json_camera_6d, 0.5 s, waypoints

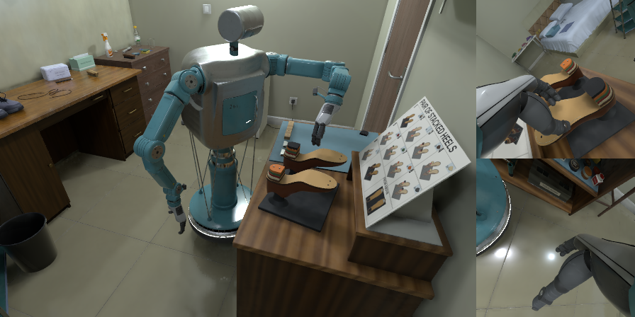R -321 325 1409, -42 55 72, 57 78 -26, 96, tips 15 -12 123, 21 106 124, 4 106 125. L 311 -75 1054, -1 84 54, 49 -47 74, 45, tips 15 -17 125, 24 -77 126, 7 -77 125. Base. Camera 1476, 1 -83 -55
{"right": {"position": [-0.321, 0.325, 1.409], "rotation": [0.705, -0.301, 0.642, 0.569, 0.780, -0.259], "gripper": 0.096, "thumb": [0.015, -0.012, 0.123], "index": [0.021, 0.106, 0.124], "middle": [0.004, 0.106, 0.125]}, "left": {"position": [0.311, -0.075, 1.054], "rotation": [-0.873, -0.276, 0.403, 0.488, -0.469, 0.736], "gripper": 0.045, "thumb": [0.015, -0.017, 0.125], "index": [0.024, -0.077, 0.126], "middle": [0.007, -0.077, 0.125]}, "base": [0.000, 0.000, 0.000]}

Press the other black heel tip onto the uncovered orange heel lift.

{"right": {"position": [-0.321, 0.325, 1.409], "rotation": [0.706, -0.303, 0.640, 0.575, 0.773, -0.269], "gripper": 0.096, "thumb": [0.015, -0.012, 0.123], "index": [0.021, 0.106, 0.124], "middle": [0.004, 0.106, 0.125]}, "left": {"position": [0.367, -0.108, 1.127], "rotation": [-0.987, -0.097, 0.129, 0.161, -0.532, 0.831], "gripper": 0.047, "thumb": [0.015, -0.015, 0.125], "index": [0.024, -0.078, 0.126], "middle": [0.007, -0.078, 0.125]}, "base": [0.000, 0.000, 0.000]}
